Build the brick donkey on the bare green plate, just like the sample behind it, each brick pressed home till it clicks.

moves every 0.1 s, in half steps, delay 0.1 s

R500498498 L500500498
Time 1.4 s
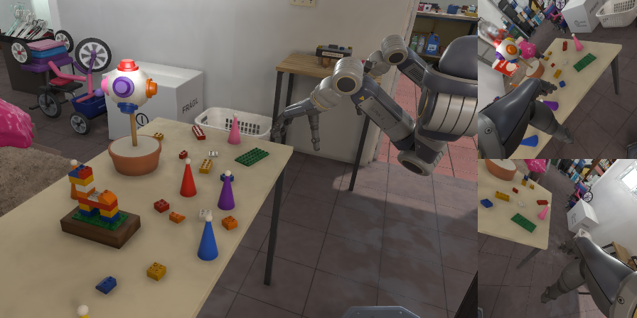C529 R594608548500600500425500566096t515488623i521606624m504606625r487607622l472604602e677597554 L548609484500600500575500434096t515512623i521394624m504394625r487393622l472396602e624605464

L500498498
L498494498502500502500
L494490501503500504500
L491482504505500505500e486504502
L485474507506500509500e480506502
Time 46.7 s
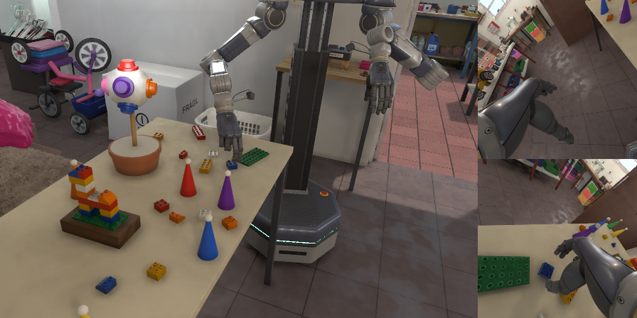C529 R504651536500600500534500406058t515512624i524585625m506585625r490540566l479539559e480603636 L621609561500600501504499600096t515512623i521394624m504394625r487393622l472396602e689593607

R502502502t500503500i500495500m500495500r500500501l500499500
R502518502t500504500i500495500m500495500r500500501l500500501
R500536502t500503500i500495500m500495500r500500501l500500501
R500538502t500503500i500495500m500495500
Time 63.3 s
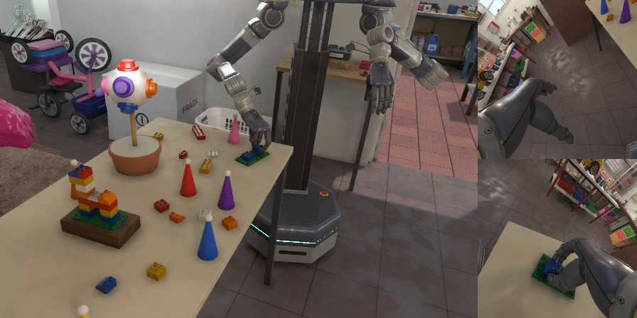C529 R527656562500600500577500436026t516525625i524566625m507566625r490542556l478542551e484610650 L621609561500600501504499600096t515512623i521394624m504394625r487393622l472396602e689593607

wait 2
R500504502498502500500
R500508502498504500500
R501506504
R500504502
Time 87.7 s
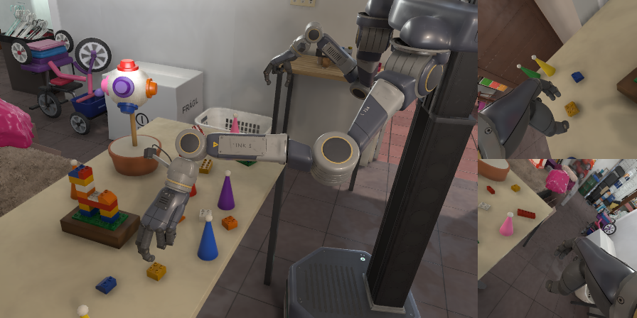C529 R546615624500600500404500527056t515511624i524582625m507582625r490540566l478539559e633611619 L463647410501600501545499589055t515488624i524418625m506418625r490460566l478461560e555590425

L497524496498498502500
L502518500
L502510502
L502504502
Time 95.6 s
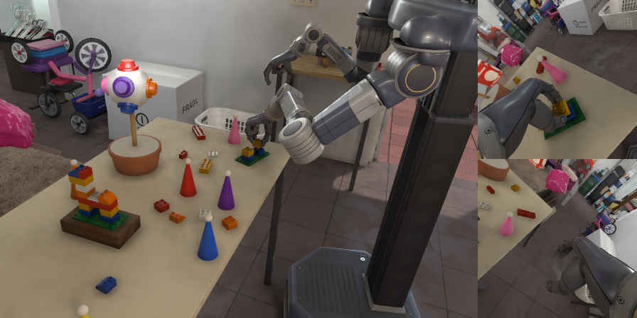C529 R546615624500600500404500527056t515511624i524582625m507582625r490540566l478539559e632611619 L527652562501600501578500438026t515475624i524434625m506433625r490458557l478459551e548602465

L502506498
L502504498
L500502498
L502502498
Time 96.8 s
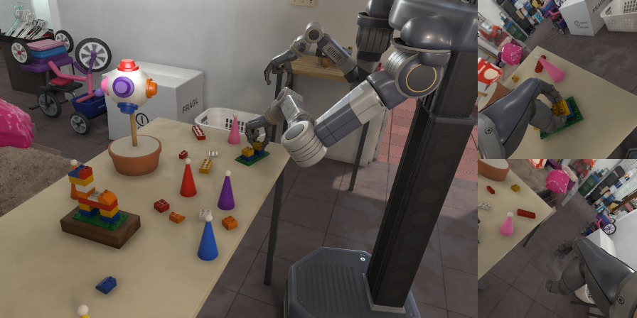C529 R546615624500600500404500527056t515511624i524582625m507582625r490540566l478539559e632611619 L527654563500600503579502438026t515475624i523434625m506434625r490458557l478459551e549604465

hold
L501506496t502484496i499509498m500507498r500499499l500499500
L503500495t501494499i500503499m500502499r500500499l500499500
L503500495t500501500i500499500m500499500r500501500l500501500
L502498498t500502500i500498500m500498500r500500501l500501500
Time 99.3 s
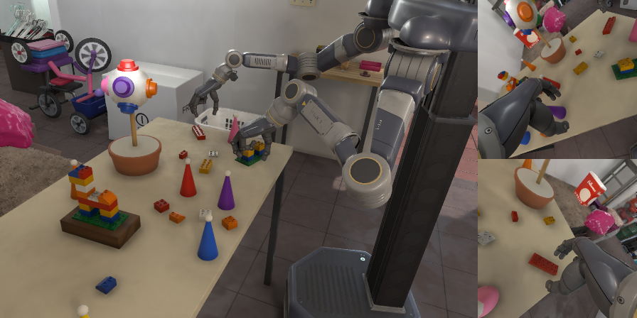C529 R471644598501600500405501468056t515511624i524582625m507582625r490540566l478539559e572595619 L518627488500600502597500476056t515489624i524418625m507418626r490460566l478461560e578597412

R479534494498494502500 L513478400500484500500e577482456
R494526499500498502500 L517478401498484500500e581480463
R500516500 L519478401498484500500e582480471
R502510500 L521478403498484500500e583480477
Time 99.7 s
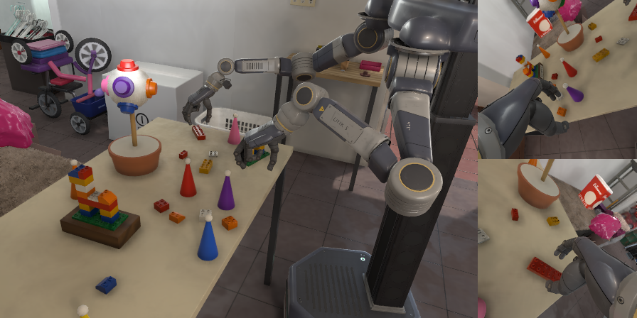C529 R468650597500600500406500465056t515511624i524582625m507582625r490540566l478539559e569595615 L522622463499600501599501490056t515489624i524418625m507418626r490460566l478461560e597593404

R502506500 L521480403498484498500e580480482
L521480403500484498500e577478490
L520480407500486500500e570480496
L517480416498486500500e557482498
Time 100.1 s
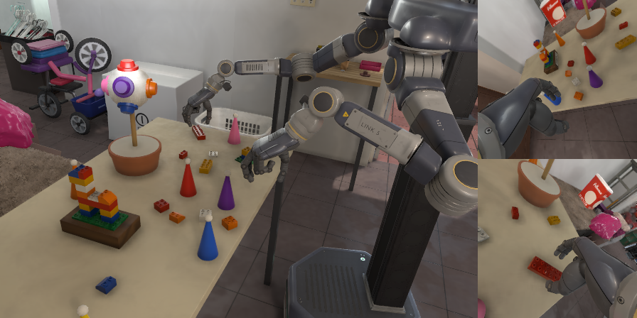C529 R468651597500600500406500465056t515511624i524582625m507582625r490540566l478539559e569596615 L525618445500600501600500500056t515489624i524418625m507418626r490460566l478461560e615588402

R502498502 L516484430498488500500e545484500
L514486443500490500500e533492504
L509490458500494500500e517516513
L505494473e504536520
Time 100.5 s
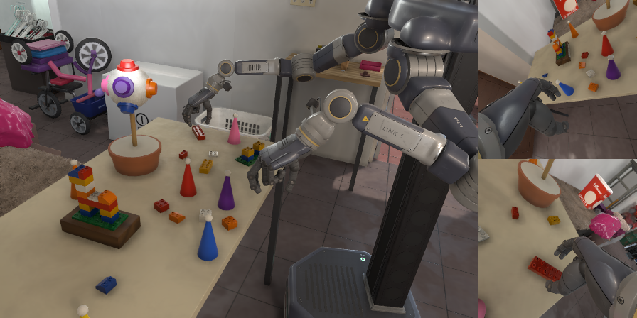C529 R468651598500600500406500465056t515511624i524582625m507582625r490540566l478539559e569596615 L528615432500600501600500507056t515489624i524418625m507418626r490460566l478461560e623588403

L506498487e499528516
L504498497
hold
hold
L502498502500498500500
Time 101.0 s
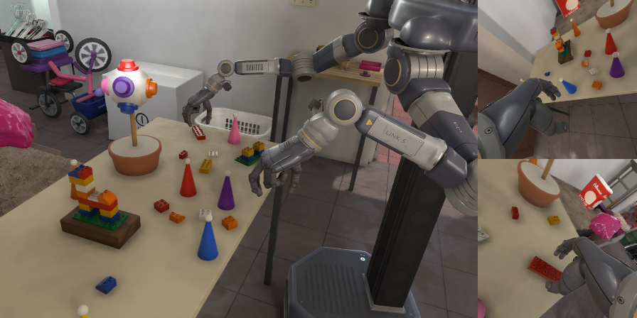C529 R468651598500600500406500465056t515511624i524582625m507582625r490540566l478539559e569595615 L528615430500600500600500507056t515489624i524418625m507418626r490460566l478461560e623592405

hold
R502510502t500505500i500495500m500495500
R502530502
R502540502t500505500i500495500m500495500
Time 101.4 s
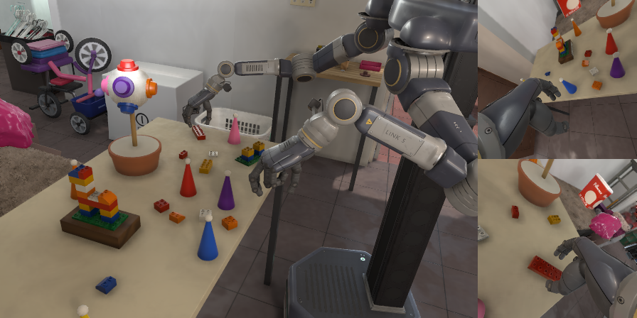C529 R468654598500600500406500465050t515514624i524579625m507579625r490540566l478539559e569596614 L528615430500600500600500508056t515489624i524418625m507418626r490460566l478461560e623592405

R502536500t500504500i500495500m500495500
R502524500t500504500i500495500m500495500
R502512500t500504500i500495500m500495500
R502504500t500504500i500495500m500495500
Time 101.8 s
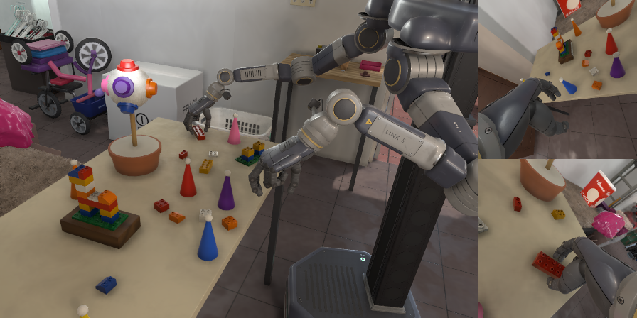C529 R468660598500600500406500465038t515519624i524573625m507572625r490540566l478539559e568598612 L528615430500600500600500508056t515489624i524418625m507418626r490460566l478461560e623591405

R504502501t500504500i500495500m500495500
Rt500504500i500495500m500495500
Rt500504500i500495500m500495500
Rt500504500i500495500m500495500
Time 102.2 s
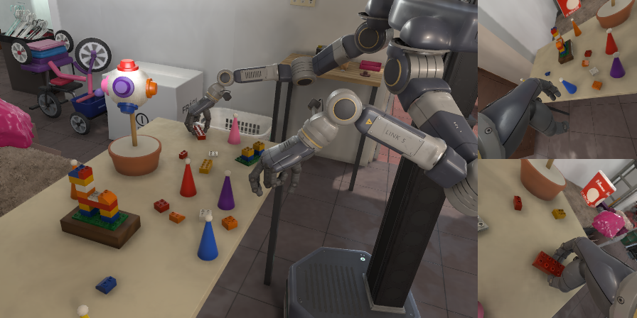C529 R468660598500600500406500465030t515522624i524568625m507567625r490540566l478539559e569598612 L528615430500600500600500508056t515489624i524418625m507418626r490460566l478461560e623591405

Rt500499500i500497500m499500500
Rt500508499i499497499m499497499r500500499l501500499
Rt501516496i499494498m499494497r500500497l501500497
Rt502523494i499491497m500490496
Rr500500497
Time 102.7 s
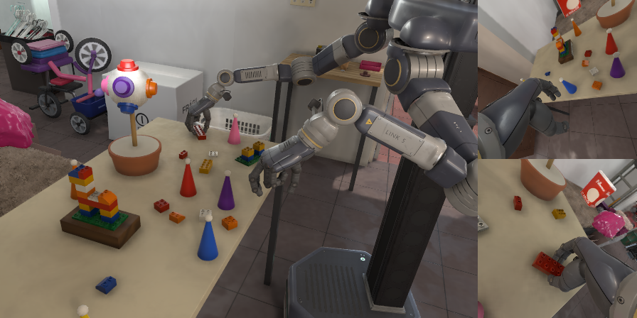C529 R468660598500600500406500465027t515524624i524566625m506566625r490540564l479539557e569598612 L528615430500600500600500508056t515489624i524418625m507418626r490460566l478461560e623591405

Rt502521494i499489497m500489496r500500497l501501497
R502492500
R502480500r500500497
R505466495500504500500r500500497l500500498
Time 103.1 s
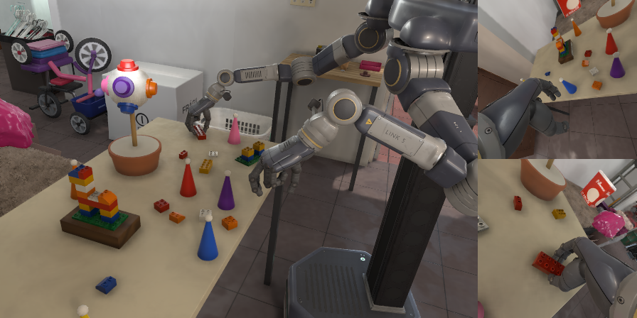C529 R468659598500600500406500465026t515525624i524566625m506566625r490540561l479540555e569598612 L528615430500600500600500508056t515489624i524418625m507418626r490460566l478461560e623591405

R511452484500510500500
R525450467500518500500r500501497l500500498
R535458447500528500500e525510516
R541468436500534500500
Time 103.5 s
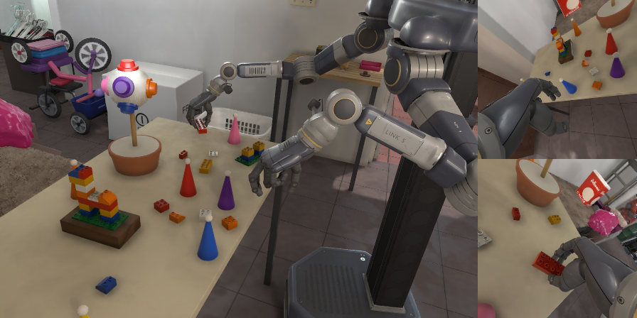C529 R473649590500600500402500478026t515525624i524566625m506566625r490541558l479540552e574599616 L528615430500600500600500508056t515489624i524418625m507418626r490460566l478461560e623592405

R545476431498534500500r499501499l500501499 L502500500
R549482432498534500500
R552484436500536498500
R556484439500536498500r500501499l500501499
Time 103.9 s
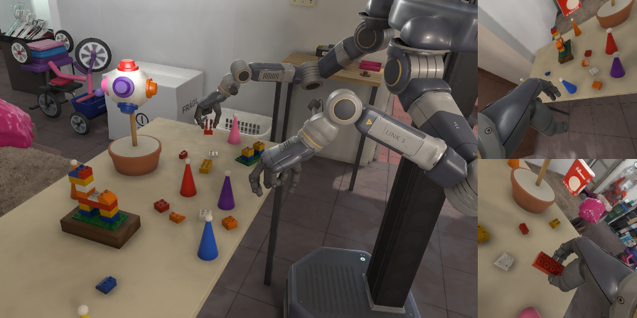C529 R482645577500600500400500501026t515525624i524566625m506566625r490541557l479541551e578605613 L528615430500600500600500508056t515489624i524418625m507418626r490460566l478461560e623592405

R563484446500536500500e508524476
R568484451500534500500e508522476
R572486459500534498500e510522474
R577486466500536498500e509522472
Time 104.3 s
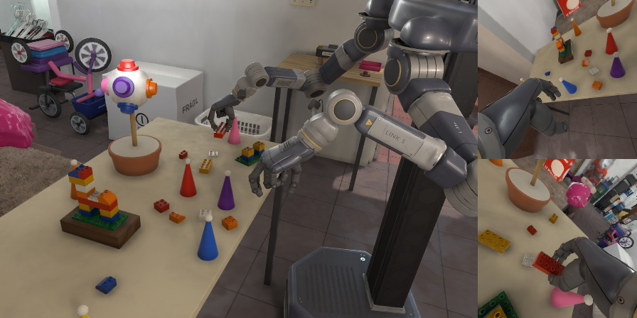C529 R496641565499600500404499528026t515525624i524566625m506566625r490542556l478542551e580611607 L528615430500600500600500508056t515489624i524418625m507418626r490460566l478461560e623592405

R580488471500536498500e512522474
R579492476500534498500e512522474
R575498478500530498500
R564508482502526498500
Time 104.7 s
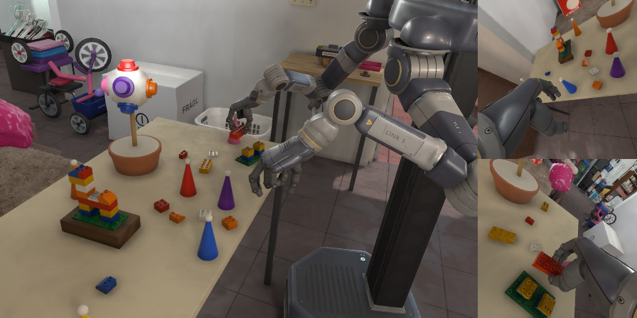C529 R513639559499600499415500552026t515525624i524566625m506566625r490542556l478542551e584616601 L528615430500600500600500508056t515489624i524418625m507418626r490460566l478461560e623592405

R548518485502522498500
R531524490500514498500
R516526497500506498500
R506522501
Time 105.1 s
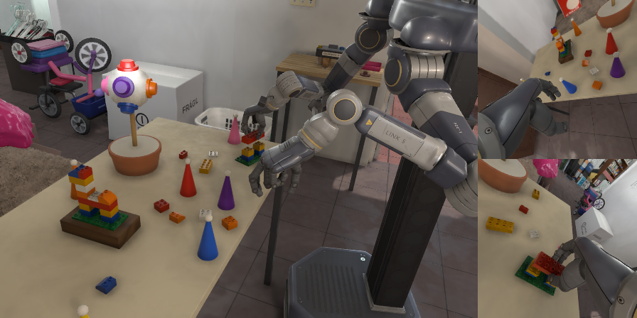C529 R522643556500600500423500564026t515525624i524566625m506566625r490542556l478542551e588620597 L528615430500600501600500508056t515489624i524418625m507418626r490460566l478461560e623592405

R502516502
R500508502
R500504502
hold
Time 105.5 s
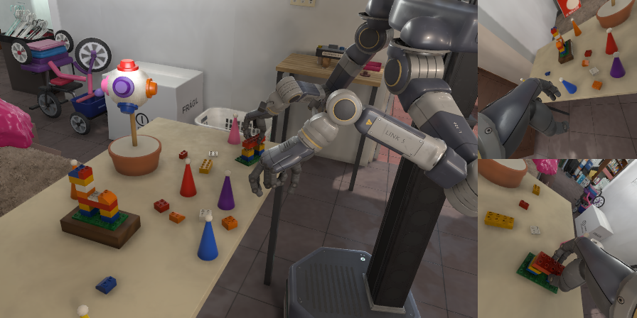C529 R522646556500600500423500564026t515525624i524566625m506566625r490542556l478542551e589620597 L528615430500600500600500508056t515489624i524418625m507418626r490460566l478461560e623592405

R502500502t503522494i498489497m499490497r500501500
hold
hold
hold
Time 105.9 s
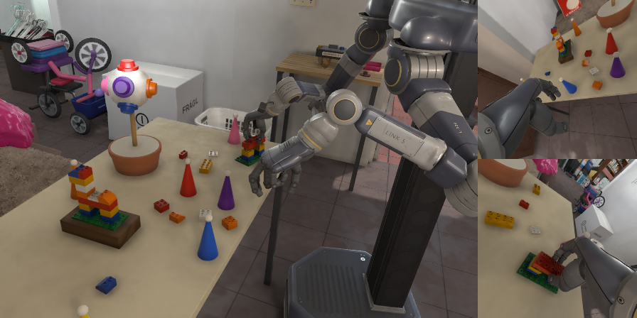C529 R522646556500600500423500564026t516525624i524566625m506566625r490543556l478542551e589620597 L528615430500600500600500508056t515489624i524418625m507418626r490460566l478461560e623592405

hold
hold
R503500504
hold
hold
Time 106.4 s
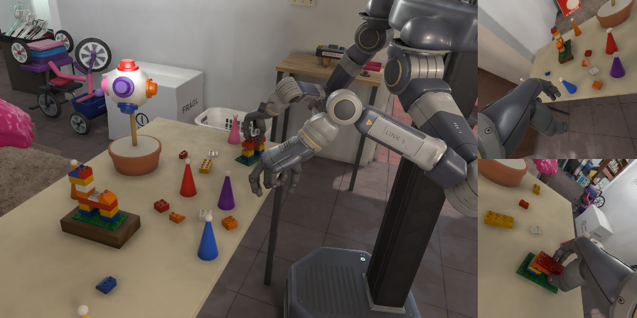C529 R522646556500600500423500564026t516525624i524566625m506566625r490543556l478542551e590621597 L528615430500600500600500508056t515489624i524418625m507418626r490460566l478461560e623592405

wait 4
R502504502502496502500
R502510500502494502500
R502508500502496500500
R502504502t501521494m500490496e495496505
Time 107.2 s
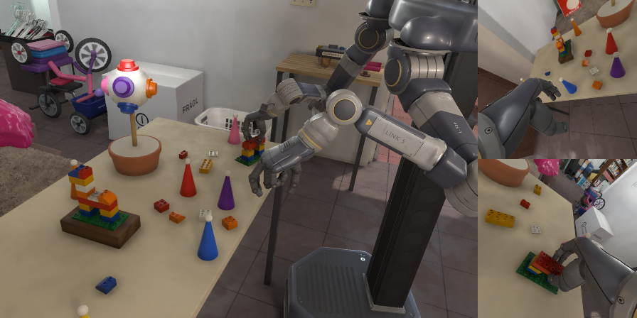C529 R522648556500600501421499562026t516525624i524566625m506566625r490543556l478542551e590621597 L528615430500600500600500508056t515489624i524418625m507418626r490460566l478461560e623592405

R503502504
hold
R500500502
R498502502
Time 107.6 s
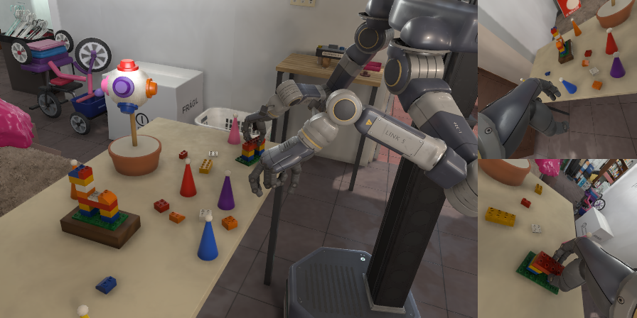C529 R522648556500600502421499562026t515525624i524566625m506566625r490543556l478542551e590620598 L528615430500600500600500508056t515489624i524418625m507418626r490460566l478461560e623592405

R500506500
R502510500
R504514499
R504518501
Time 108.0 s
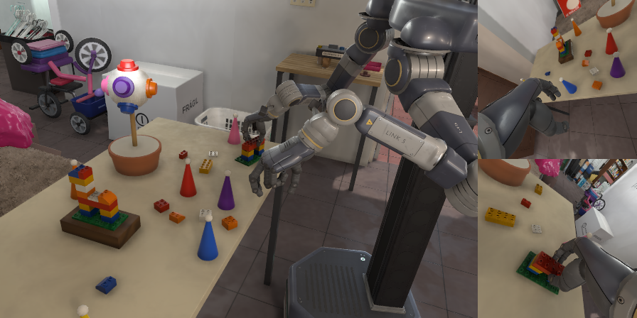C529 R522649556500600502421499562026t515525624i524566625m506565625r490543556l478542551e590621598 L528615430500600500600500508056t515489624i524418625m507418626r490460566l478461560e623592405

R504522501
R504522499
R504518499
hold
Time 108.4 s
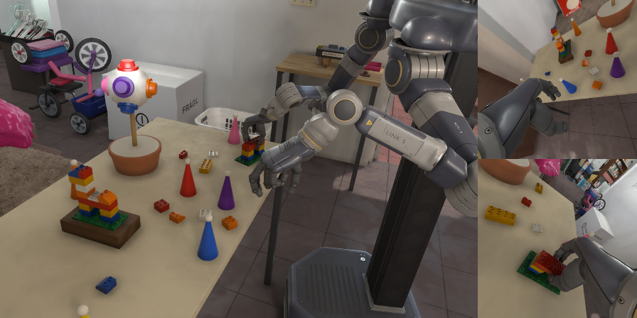C529 R522651556499600502421499562026t515525624i524566625m506566625r490543556l478542551e592621598 L528615430500600501600500508056t515489624i524418625m507418626r490460566l478461560e623592405

hold
hold
R502504502t501516496i499492498m500493498
R504498501t500506499i500497499m500497499
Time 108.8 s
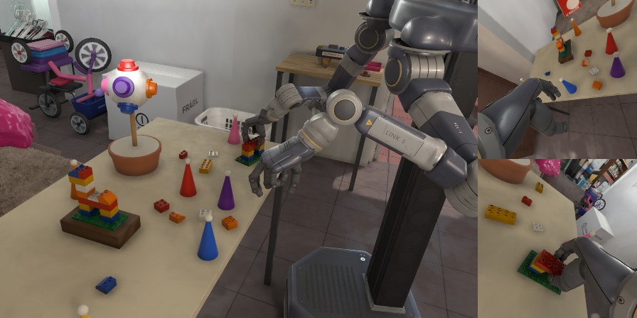C529 R522651556500600502421499562026t515525624i524566625m506566625r490543556l478542551e592621598 L528615430500600501600500508056t515489624i524418625m507418626r490460566l478461560e623592405

Rt500499500i500501500m500501500
R502494502t500498500i500502500m500502500
R502472502t500497500i500503500m500503500
R504450499t500496500i500504500m500504500
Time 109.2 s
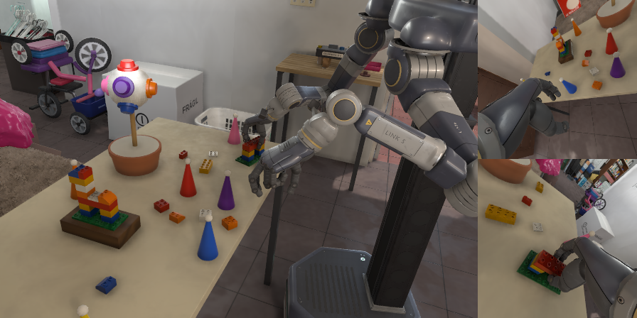C529 R522650556500600502421499562030t515522624i524568625m506568625r490543556l478542551e591621598 L528615430500600500600500508056t515489624i524418625m507418626r490460566l478461560e623592405

R522460484498500500500i500506500m500505500r500498503l500499503e483494497
R540484473496500501500t500499500r500497504e501502492
R531500480m500503500r500498506l501498506
R511508494l500499503
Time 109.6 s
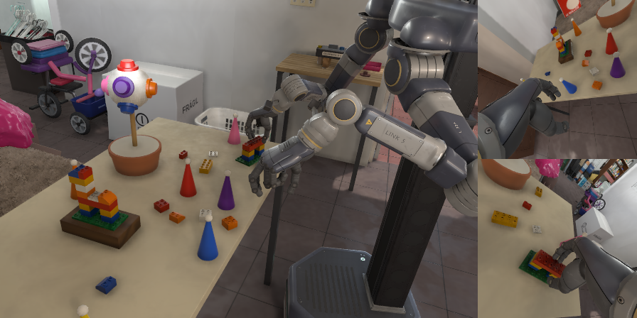C529 R527643552500600500421500562039t515519624i524573625m506573625r490541559l478541553e590621597 L528615430500600500600500508056t515489624i524418625m507418626r490460566l478461560e623592405

R502518502r500500502l501498503
R500526502r500500502l501499503
R502532502r500500502
R504540501r500500502
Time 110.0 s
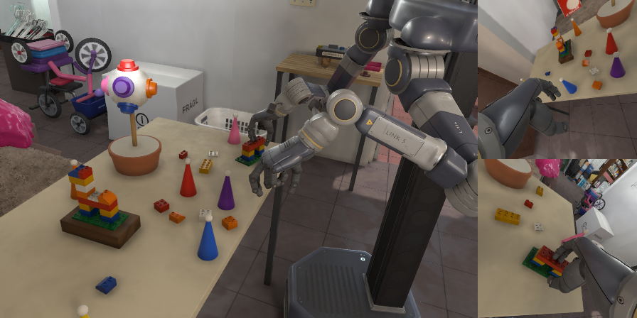C529 R527646552498600500421498562037t515520624i523572625m506572624r490540563l479538558e592622596 L529615430500600501600500508056t515489624i524418625m507418626r490460566l478461560e623592405

R504538501i500504501m500503503r500500502
R504534501m500504504r500500502l500501501
R504510501i501506502m500505504
R504488501i501507502m501506505
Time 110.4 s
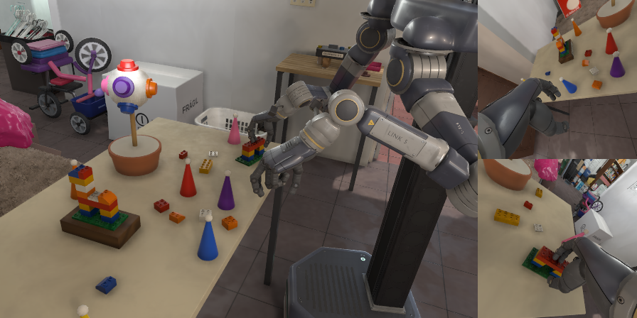C529 R527646552497600501421497562038t515520624i524572625m506572624r490540566l479539559e592622596 L529615429500600501600500508056t515489624i524418625m507418626r490460566l478461560e623592405

R502486502i500506501
Ri500502500
Ri500498500m500498499
Rm499497498
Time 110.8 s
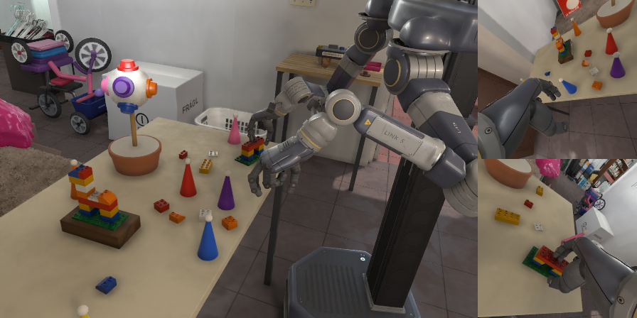C529 R527644552500600500421500562042t515520624i524577626m507576627r490540566l479539559e591621596 L528615430500600500600500508056t515489624i524418625m507418626r490460566l478461560e623592405

R502498502
Rt500497501i499503501m499495497
Rt500487501i497514501m499482487
Rt500476500i494522500m499471467
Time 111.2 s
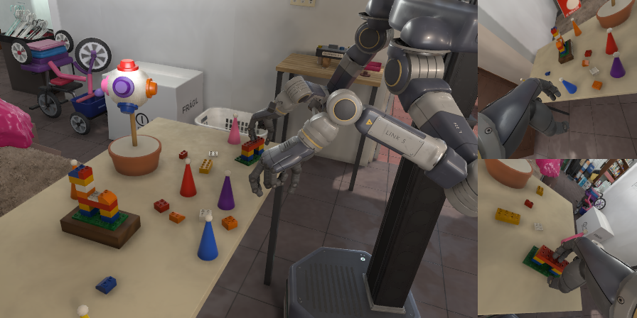C529 R528644552500600500421500562041t515518625i524576627m506572624r490540566l479539559e591621596 L528615430500600500600500508056t515489624i524418625m507418626r490460566l478461560e623592405

Rt500473498i493523498m500476458
Rt501479497i494518496m501488464
Rm501498480
hold
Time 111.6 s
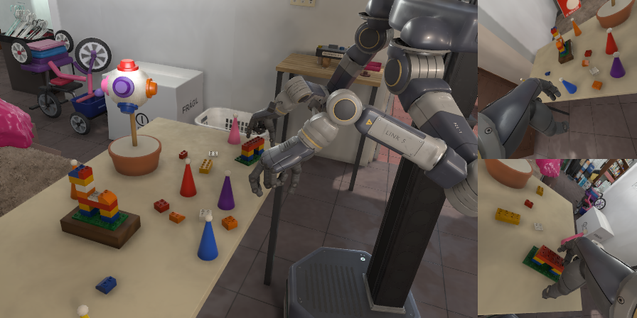C529 R528644552500600500421500562068t515490623i516603625m506544579r490540566l479539559e591621596 L528615430500600500600500508056t515489624i524418625m507418626r490460566l478461560e623592405

Rt500499500m500500497
Ri500501500
hold
R500494502t500513501i500485502
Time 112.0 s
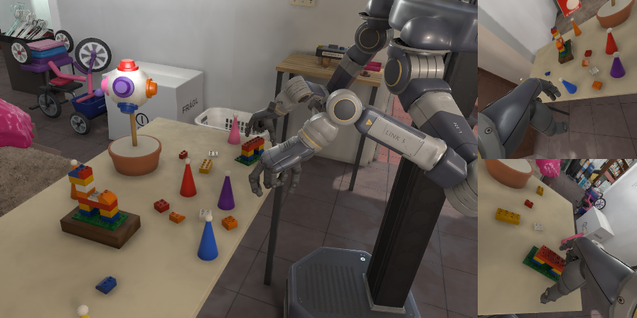C529 R528644552500600500421500562072t515487623i515606623m506544574r490540566l479539559e591621596 L528615430500600500600500508056t515489624i524418625m507418626r490460566l478461560e623592405

R500480502t500512502i500481498
R492470503500496500500t500513501i500484496e473486507
R472466505500488500500t500509496i500487485
R452474506500480500500t500511490i501489485
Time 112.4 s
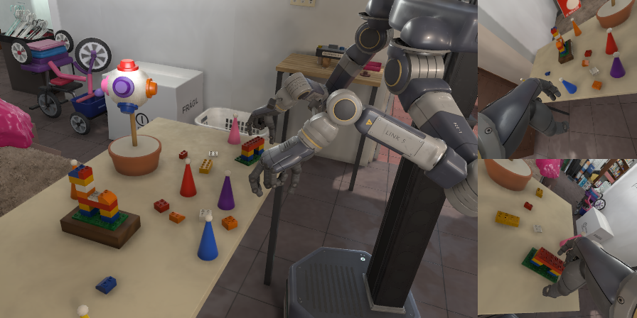C529 R526639552500600500420500560049t515501625i515587621m506544574r490540566l479539559e586619597 L528615430500600501600500508056t515489624i524418625m507418626r490460566l478461560e623592405

R434492508500470500500t500512484i500494490
R424508509500464500500t500509485i500497495
R423518512498464500500t500503499e485478529
R425524511498464502500t500506501i501492497m500500498r500500498l500500498e485476529
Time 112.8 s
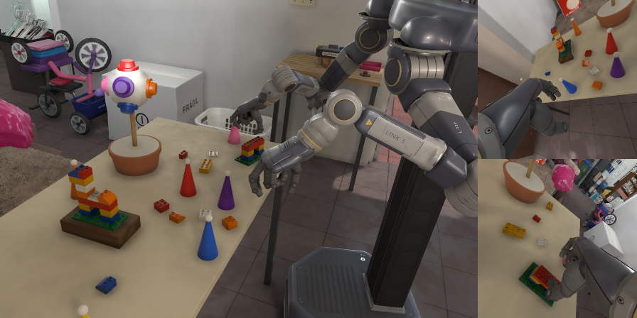C529 R511639554501600500408501540031t516515609i516577608m506544574r490540566l479539559e580614602 L528615430500600500600500508056t515489624i524418625m507418626r490460566l478461560e623592405

R425528511498462502500t500501499i500499500m500499500r499500500l500499500
R429532511500462502500t500505496i500496500m500500499r500500499l500500499
R435534510500466502500t500497497i499504501m500500501r500500501l500500501
R446536506498470502500t500498501i500501500
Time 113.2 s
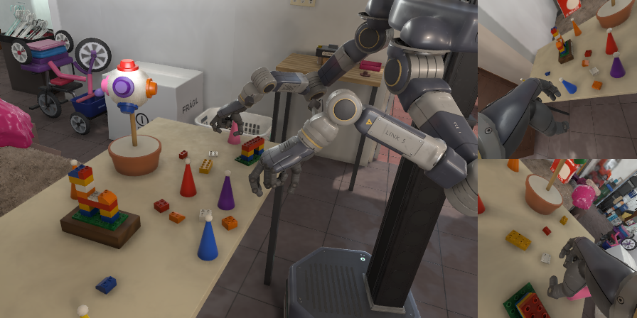C529 R494645556500600501401500513025t516518609i517573607m506544573r490540565l479539559e576609606 L528615430500600500600500508056t515489624i524418625m507418626r490460566l478461560e623592405

R460536505498474502500t501499498i500503500
R476534504498482500500
R491530504500492500500
R500524502
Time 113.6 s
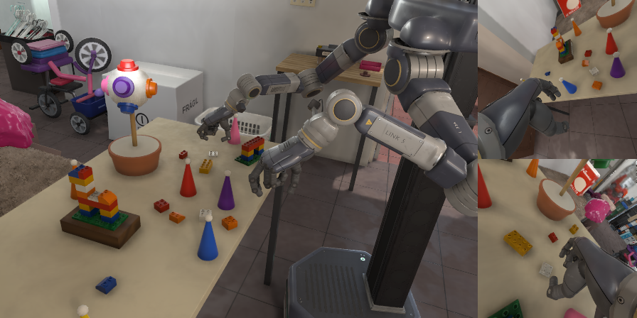C529 R486653557501600500400501496028t517517607i516576607m506544574r490540566l479539559e575608606 L528615430500600500600500508056t515489624i524418625m507418626r490460566l478461560e623592405

R502518500
R502510500
R502504502
hold
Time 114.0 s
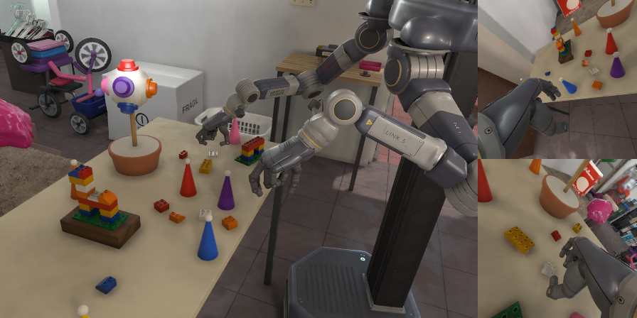C529 R486656557500600500400500496028t517517607i516576607m506544574r490540566l479539559e575609605 L528615430500600500600500508056t515489624i524418625m507418626r490460566l478461560e623592405

hold
hold
R500518502e500500502
R500536502500498500500e502504498
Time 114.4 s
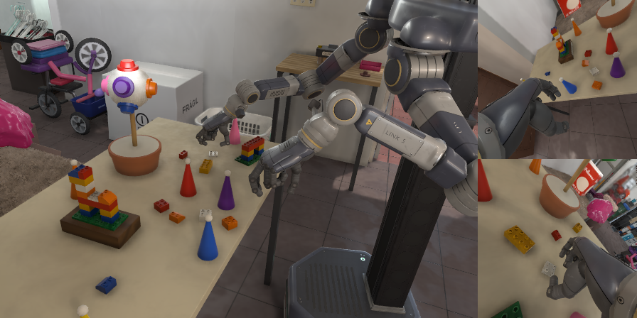C529 R486658557500600500400500496028t517517607i516576607m506544574r490540566l479539559e576609605 L528615430500600500600500508056t515489624i524418625m507418626r490460566l478461560e623592405

R500538502e505506495
R502532502e505506493
R502524502e503504495
R502516500
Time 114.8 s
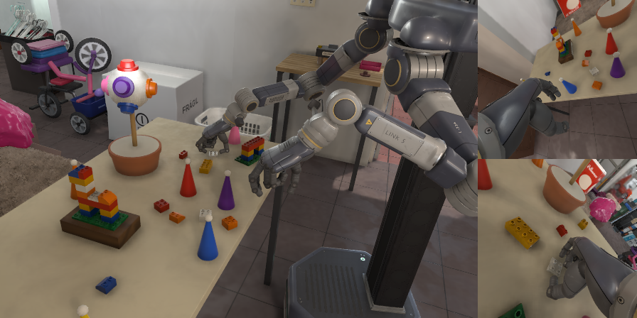C529 R486665557500600500400500495028t517517607i516576607m506544574r490540566l479539559e576610604 L528615430500600500600500508056t515489624i524418625m507418626r490460566l478461560e623592405

R502508500
hold
hold
Rt500505500i500495501
hold
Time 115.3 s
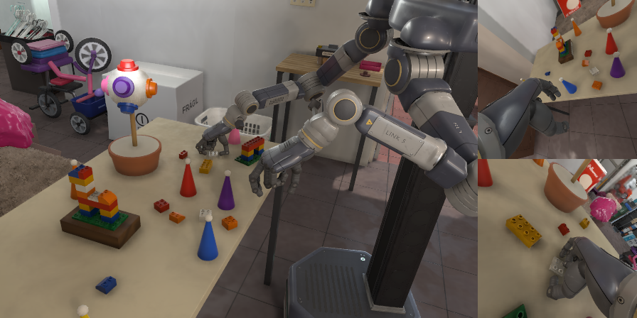C529 R486666557500600500400500495027t516518607i516576607m506544574r490540566l479539559e576610604 L528615430500600500600500508056t515489624i524418625m507418626r490460566l478461560e623592405

R502502502
Rt501503500i501495501
Ri501495500
Rt500499500
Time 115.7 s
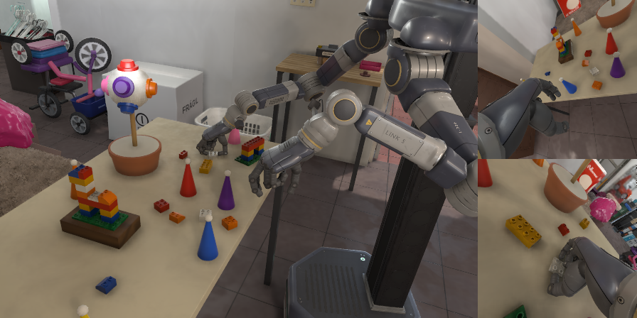C529 R486666557500600500400500495018t517523607i517569607m506544574r490540566l479539559e576610604 L528615430500600500600500508056t515489624i524418625m507418626r490460566l478461560e623592405

Rt499496500i500495500
Rt500499500i499500500
Rt500503499i500498499m500500499r500500499
R502502502t501506499i501497499m500500497r500500497l501500497
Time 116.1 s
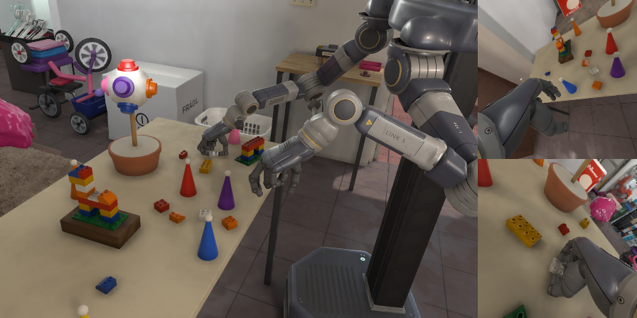C529 R486666557500600500400500495018t517522606i517567607m506544574r490540566l479539559e576611604 L528615430500600500600500508056t515489624i524418625m507418626r490460566l478461560e623592405

hold
Rt500504499i500496499m500500497r500500497
Ri500495499m500500497r500500497l501500498
Ri500496499m500500497l501500498
